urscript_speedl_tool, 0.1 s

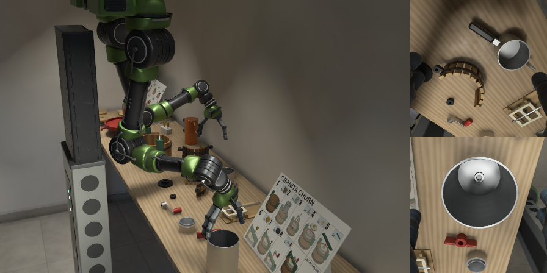R 78 770 1239, 0 100 0, -83 0 -55, 126, tips 0 -75 146, 12 74 147, -12 74 147. L 48 710 1976, 0 100 0, 92 0 -38, 121, tips 0 69 145, 12 -69 147, -12 -69 147. Base. Camera 1753, 1 34 94, 100 -2 0

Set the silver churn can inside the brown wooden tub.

speedl(in_tool([-0.013, 0.005, 0.126, 0.00, 0.00, 0.00]), a=5) # right
rq_move(0) # right
set_thumb([0.000, 0.000, 0.000]) # right
set_index([0.000, 0.000, 0.000]) # right
set_middle([0.000, 0.000, 0.000]) # right
speedl(in_tool([0.000, 0.000, 0.000, 0.00, 0.00, 0.00]), a=5) # left
rq_move(10) # left
set_thumb([0.000, 0.000, 0.000]) # left
set_index([0.000, 0.000, 0.000]) # left
set_middle([0.000, 0.000, 0.000]) # left
set_base([0.000, 0.000, 0.00])
